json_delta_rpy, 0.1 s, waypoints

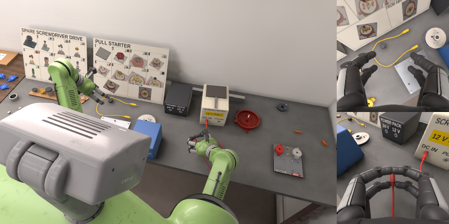R 536 -67 62, 55 59 -59, 72 -69 -1, 0, tips 19 -5 129, 18 5 129, -18 11 130, -18 -12 130. L 551 439 150, 40 -18 -90, -41 -91 0, 75, tips 18 46 147, 18 -45 147, -18 -45 147, -18 45 147. Base. Camera -21 -178 981, 56 25 -79, 38 -92 -2

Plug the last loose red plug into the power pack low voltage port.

{"right": {"position": {"x": 26.5, "y": 51.3, "z": -4.1}, "rotation": {"roll": 0.0, "pitch": -0.1, "yaw": -17.1}, "thumb": {"thumb_x": -0.1, "thumb_y": 14.8, "thumb_z": -11.7}, "index": {"index_x": 0.0, "index_y": -23.1, "index_z": -19.3}, "middle": {"middle_x": 0.0, "middle_y": -26.6, "middle_z": -20.7}, "ring": {"ring_x": 0.0, "ring_y": 26.7, "ring_z": -20.4}}, "left": {"position": {"x": 0.1, "y": -0.4, "z": -0.2}, "rotation": {"roll": -0.3, "pitch": -0.1, "yaw": 0.0}, "thumb": {"thumb_x": 0.0, "thumb_y": -0.2, "thumb_z": 0.0}, "index": {"index_x": 0.0, "index_y": -0.7, "index_z": 0.1}, "middle": {"middle_x": 0.0, "middle_y": -0.7, "middle_z": 0.1}, "ring": {"ring_x": 0.0, "ring_y": 0.7, "ring_z": 0.1}}, "base": {"forward": -0.3, "left": 0.3, "turn_left": 0.0}}
